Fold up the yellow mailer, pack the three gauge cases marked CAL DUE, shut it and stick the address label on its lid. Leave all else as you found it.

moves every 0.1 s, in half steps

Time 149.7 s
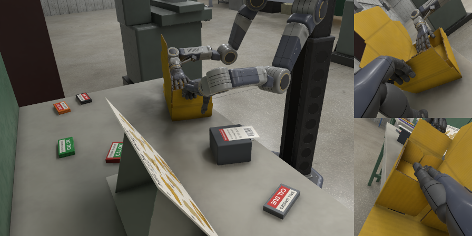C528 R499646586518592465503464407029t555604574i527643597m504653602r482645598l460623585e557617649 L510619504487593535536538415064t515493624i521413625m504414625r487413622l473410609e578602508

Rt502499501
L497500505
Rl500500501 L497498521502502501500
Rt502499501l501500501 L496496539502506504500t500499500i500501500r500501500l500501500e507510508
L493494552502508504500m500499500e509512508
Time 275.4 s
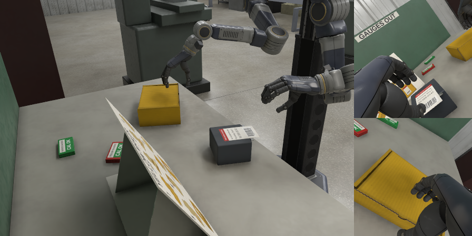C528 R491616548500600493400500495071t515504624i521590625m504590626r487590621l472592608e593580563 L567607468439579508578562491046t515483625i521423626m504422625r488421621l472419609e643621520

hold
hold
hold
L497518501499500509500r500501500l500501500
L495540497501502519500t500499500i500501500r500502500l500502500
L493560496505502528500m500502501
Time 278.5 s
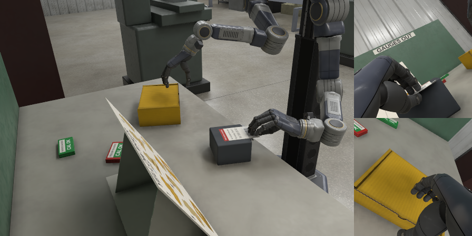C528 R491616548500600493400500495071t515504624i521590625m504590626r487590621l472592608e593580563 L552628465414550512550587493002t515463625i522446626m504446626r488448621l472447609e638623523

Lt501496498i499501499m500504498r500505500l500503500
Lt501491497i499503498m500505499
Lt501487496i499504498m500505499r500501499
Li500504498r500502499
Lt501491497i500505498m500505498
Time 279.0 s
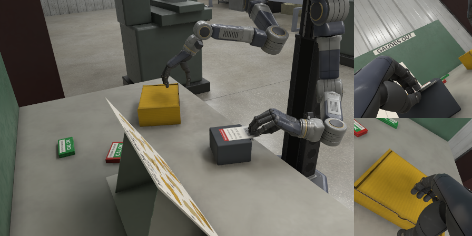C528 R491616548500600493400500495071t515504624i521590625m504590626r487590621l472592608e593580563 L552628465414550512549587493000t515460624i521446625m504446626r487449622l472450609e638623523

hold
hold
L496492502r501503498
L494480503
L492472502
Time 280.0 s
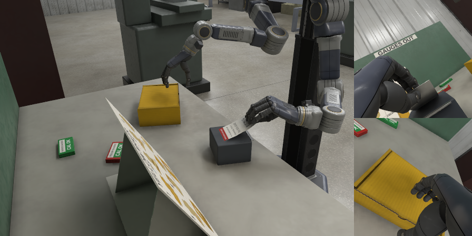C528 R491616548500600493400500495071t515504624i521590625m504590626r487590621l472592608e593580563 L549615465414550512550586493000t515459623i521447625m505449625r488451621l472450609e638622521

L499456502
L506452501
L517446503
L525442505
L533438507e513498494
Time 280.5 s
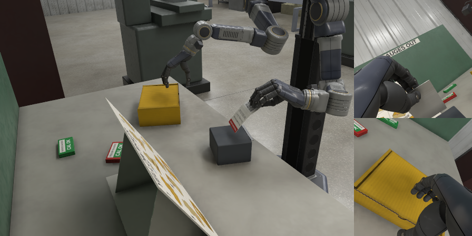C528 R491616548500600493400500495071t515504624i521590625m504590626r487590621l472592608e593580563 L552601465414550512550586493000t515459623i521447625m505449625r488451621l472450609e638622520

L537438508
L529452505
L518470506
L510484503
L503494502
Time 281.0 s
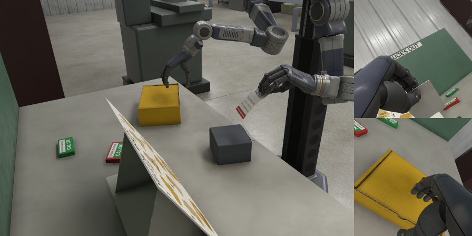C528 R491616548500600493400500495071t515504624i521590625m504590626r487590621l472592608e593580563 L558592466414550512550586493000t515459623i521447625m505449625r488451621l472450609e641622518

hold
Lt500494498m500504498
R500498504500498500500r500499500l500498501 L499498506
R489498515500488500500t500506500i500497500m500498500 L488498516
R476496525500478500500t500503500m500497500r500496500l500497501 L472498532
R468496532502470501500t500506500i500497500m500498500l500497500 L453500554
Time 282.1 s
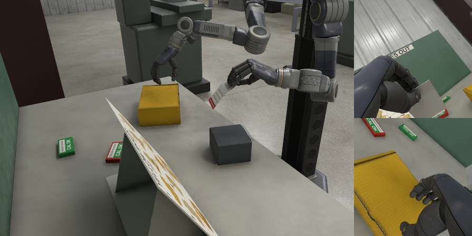C528 R479614559501600496411499454049t515517624i521580626m504583625r487582621l473583609e574579564 L535593489415550514550586492000t515459623i521447625m504449625r488451621l472450609e636624529

R464494535501462503500t501514498i500492499m500496499r500496500e430492517 L428502581500502500500
R466496536502464501500t500502500i500495500m500495500r500495500l500496500e430492522 L427504582500502500500
R466498536502464501500e430490524 L427506582499502502500
R466496536502464501500t499496501i500498500m500496500r500495500l500495500 L428506581
R466494536502464501500i500498500m500495500 L428506581500502500500
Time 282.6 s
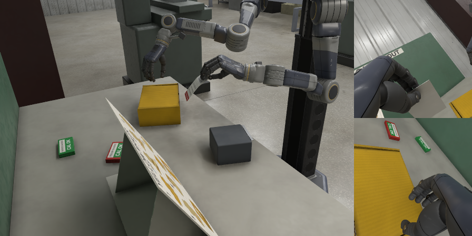C528 R468614568501600498433500426042t515520624i521575625m504577625r487576621l473578609e555576570 L515595510415550515549586491000t515459623i521447625m504449625r488451621l472450609e634624527

R467494534502464501500t500503500i500497500m500499500r500496500l500496500 L428506581
R470496531501468503500t501514497i500492499m500497499 L427508578e462486438
R475496527501476503500t500502500i500499500m500499500 L427510578500502500500
R487496515500486500500t501510498i500494499m500495500 L427512578
Rt500494502i500502501m500497501 L431512576501502503500t500495499m500505497
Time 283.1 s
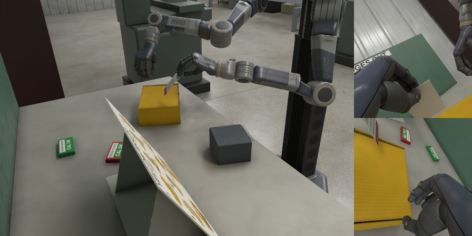C528 R460613575500600500454500411029t515528623i521569625m504573625r487572621l473574609e541573578 L494598532416551517550586490000t515459623i521447625m504449625r488451621l472450609e622620514

Rt500495501 L441510565
L454508552
L464508542500500500500
L468510535
L470510531
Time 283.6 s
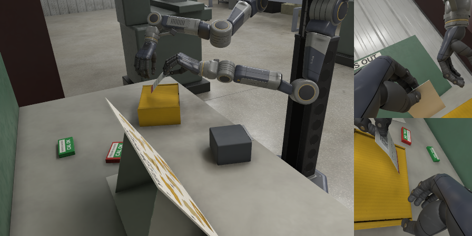C528 R461613575500600500454500411033t515523624i521570626m504571626r487572621l473574609e541573578 L481601546415550518549586490000t515460624i521447625m504450625r488451621l472450609e610619518

L471512530
L474516529
L478518526
L484516520500502500500
L490512513
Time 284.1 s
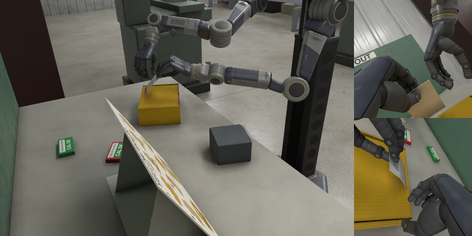C528 R460613575500600500454500411033t515523624i521570626m504571626r487572621l473574609e541573578 L474605553416550519549586489000t515460624i521447625m504450624r488451621l472450609e603616519

hold
L501500503
hold
Lt500494498i500506498l500501500
hold
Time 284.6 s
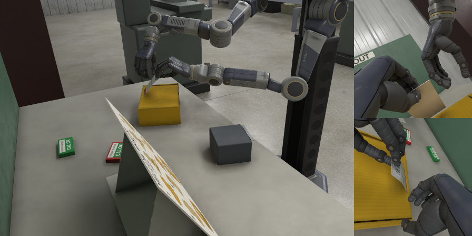C528 R461613575500600500454500411033t515523624i521570626m504571626r487572621l473574609e541573578 L473606554416550519549586489000t515460624i521447625m504450624r488451621l472450609e602616518

hold
L505498499
R503498499
hold
hold
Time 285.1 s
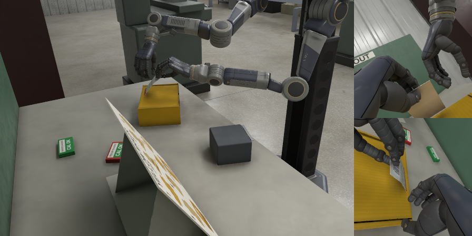C528 R461613575501600500454500411033t515523624i521570626m504571626r487572621l473574609e541573578 L473606553416550519549586489000t515460624i521448625m504450625r488451621l472451609e602616518

hold
L509506501
R503500499 L518516501
R504500493 L522522501
R507502483 L522524501
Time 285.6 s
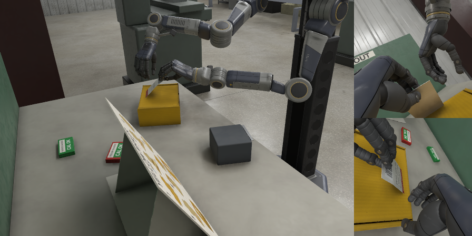C528 R461613574500600500454500411033t515523624i521570626m504571626r487572621l473574609e541573578 L476610554416550519549586489000t515460624i521448625m504450625r488451621l472451609e605617516

R511510460 L521524500
R518518437e528506479 L521524500
R522522422e535506476 L521526500
R523524421e538508478 L518526501500502500500
R518528441 L516526500
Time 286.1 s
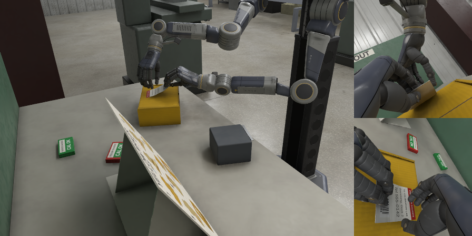C528 R466619556501600500454500411033t515523624i521570626m504571626r487572621l473574609e549575573 L481618554416550519549587489000t515460624i521448625m504450625r488451621l472451609e609617513

R511530465 L515526502
R506534485 L512522503
R503532495499502502500 L510516503
R503524499 L506508501
R503524502t499502500i500502500 Lt500494498i500503499m500503499
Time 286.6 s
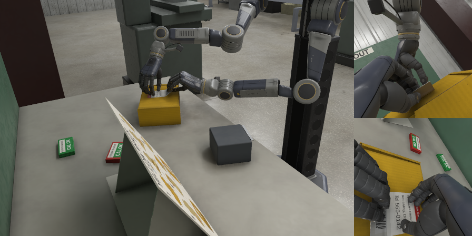C528 R466624552499600499453499412034t516521624i521569625m504570625r487572621l473574609e552578572 L484623554416550519549586489000t515461624i521449625m504451624r488451621l472451609e611617511

Rm500502500 Lt500497499i500501500m500501500
Lt501500500i500498500m500499500r500499500l500499500
Rt499503500i500503500 Lt501502500i500497500m500497500r500497500l500497500
Lt501503500i500496500m500496500r500496500l500496500
Lt501504499i500495500m500495500r500495500l500495500
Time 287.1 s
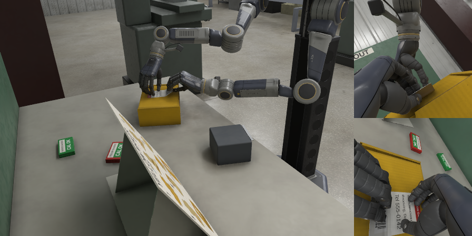C528 R467624553500600500453500412034t515521624i521570625m504571625r487572621l473574609e551578573 L484622554416550520549587489004t515465625i521445625m504447624r488448621l472448609e611617511

R502524501500498500500 Lt500509499i500491500m500488500r500490500l499486500
Rt500506499i500499500m500500501 Lt500509500i500492501m500489501l500489500
Rt500510498i500497500m500499500 Lt500508500i500494501r500490501l500492500
Rt500512498i500496500m500498500 Ll501495500
L503502499
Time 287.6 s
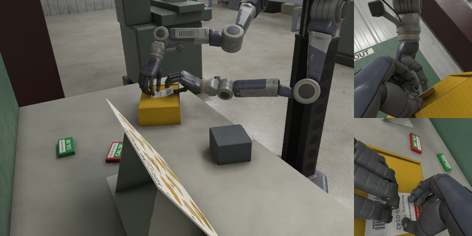C528 R466624552500600500453499412028t515526623i521568625m504569624r487572621l473574609e551578573 L484622554416550520549587489021t515472624i521436626m504436625r488436622l472434609e611617511

R504522505 L512502500t501505500
Rt500503500i500499500 L522504501
Rt500501500i499500500m500501500 L531502502t500505501
Rt499499501i499502501m500502501 L536502502t500507501i500498500m500499500r500499500l500498500
Rt497498501 L540500502
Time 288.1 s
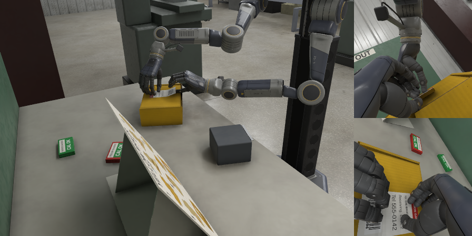C528 R467624552500600499453499412024t519528623i521565624m504568624r487572621l473574609e552578572 L488622554415550519548587489022t514472624i521435626m504435625r488435622l472432609e615618512

Rt496497501i500504501m500503501 L546498504t502510500i500496500m500496500r500496500l500496500
L550494501t502511500
L551488495t501511500m500497500r500497500
Rt493495501i500503500 L549484482t500512499i500497500m500496500r500496500l500497500
Rt492493502i500504501 L542484467t500511500i500496500m500496500r500496500l500496500
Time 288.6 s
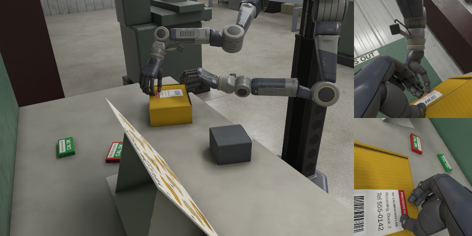C528 R467624552500600500453499412027t521528623i521568624m504570625r487572621l473574609e552579572 L502619551415550519548587489039t516484624i521430626m504430625r488429622l472428609e629621513

Rt491492501 L533482447i500495500m500495500r500495500l500495500
R499522506t490491501i500504501m499501501 L524480431t499500500i500494500m500494500r500494500l500494500
Rt490490501i500505501 L521480424t499495500
Rt490490501 L519480428t499496500i500496500m500497500r500497500l500496500
Rt489490501i501506501m500503501 L513486445l500498500e515462439
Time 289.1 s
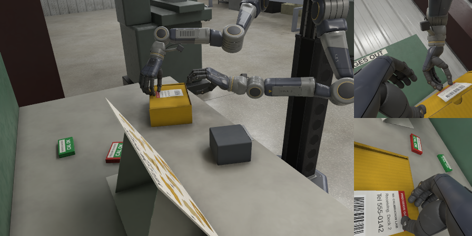C528 R467624551500600499453499412029t518526624i521568625m504569625r487572621l473574609e551578572 L509613533416550519549587489047t515485624i521423626m504423625r488422622l472420609e637613496

Ri501507501 L507492467t500499500m500499500r500499500e509472461
Rt489490501 L503494488e504486481
Rt490490501m500504502 Le501496494
Rt489489501i500505501 L497500501
Rm500504502
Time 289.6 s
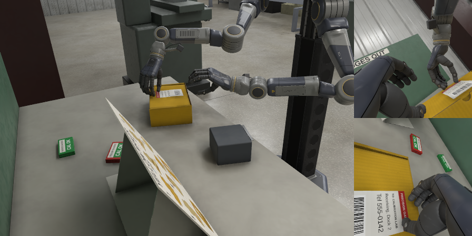C528 R467624551500600499453499412033t515524624i521573625m504570625r487572621l473574609e551578572 L510612529416550520549587489047t515484624i521422626m504422625r488422622l472420609e638609491

R498520511t490489501
R498506511
R505492507t493490500i500501500m500505501
R528486500500494500500t499496500i500499500e520496486
R549486491500488500500t507506500i500497500m500501500
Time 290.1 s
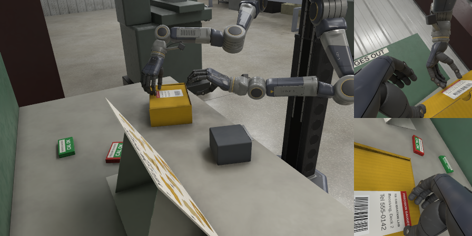C528 R470623551500600500456500410046t507514625i521574626m504575626r487572621l473574609e554578571 L509613530416550520549586489047t515484624i521422626m504422625r488422622l472420609e638609491

R546502492499488502500t508508500i500497500m500497499
R530520496t507508499
R512526500500498500500i500498499
R503522502m500499500
Rt501501500
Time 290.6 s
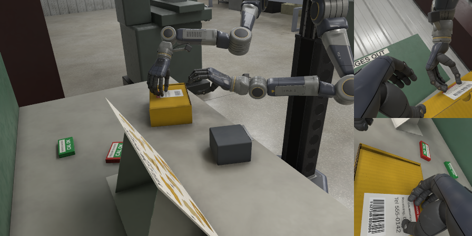C528 R476624550498600499459499409035t514522624i521571625m504571625r487572621l473574609e559581570 L509612530416550520549587489047t515484624i521422626m504422625r488422622l472420609e638609491

R502518504 L499502502
R503504502
R509490505t501502501i500500501
R528484507
R544486507e535502488
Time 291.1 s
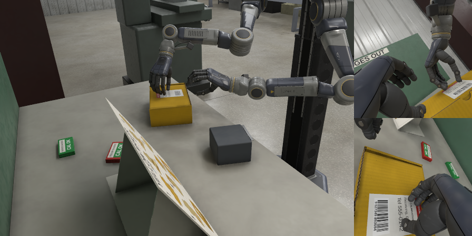C528 R479623551500600500460500408033t515523625i521571626m504571625r487572621l473574609e561581569 L509613530416550520549586489047t515484624i521422626m504422625r488422622l472420609e638609491

R539508504t500500499e530506492
R520526502
R505526503t500499500
R500520504i500501500
hold
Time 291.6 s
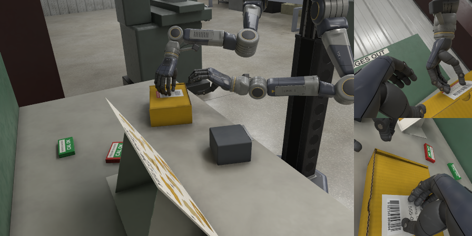C528 R483624551499600499460499409032t515523624i521570625m504570625r487572621l473574609e566583568 L510612530416550520549587489047t515484624i521422626m504422625r488422622l472420609e638609491

R501518505
R502502504m500501500
R507488504
R525484505
R542490508
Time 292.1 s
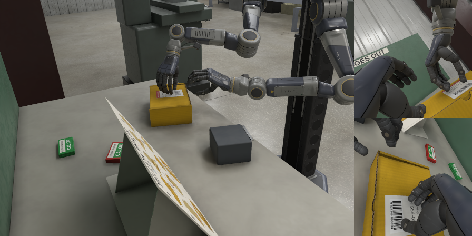C528 R487623551500600500460500408034t515523625i521571626m504571625r487572621l473574609e568583567 L509613530416550520549586489047t515484624i521422626m504422625r488422622l472420609e638609491

R535510507
R517526503
R503524502e502504501
R501518503
hold
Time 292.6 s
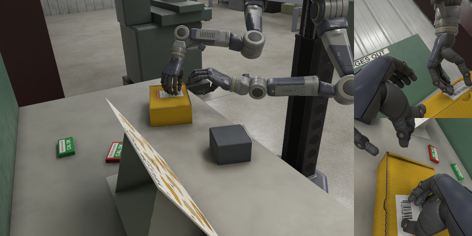C528 R490625552499600500460499409034t515522625i521570625m504571625r487572621l473574609e572585567 L509612530416550520549587489047t515484624i521422626m504422625r488422622l472420609e638609491

hold
hold
R501500505t500501500m500500501
R500480507i500502501m500501501r500501500l500501500
R502460513t500499500i500502500m500501501
R506450522t500498500m500502500r500502500l500502500
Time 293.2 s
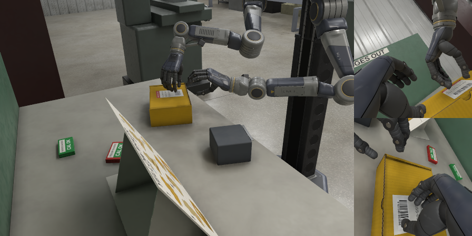C528 R490619553500600500460500408035t515522625i521572626m504572626r487573621l473575609e571583567 L509613529416550520549586489047t515484624i521422626m504422625r488422622l472420609e638609491

R506458529
R506470534t500497500i500502500m500503500r500503500l499503500
R505478535m500502500e487488499
R504480537t500497500i500503500m500503500r500503500l500503500e487488499
R506480538
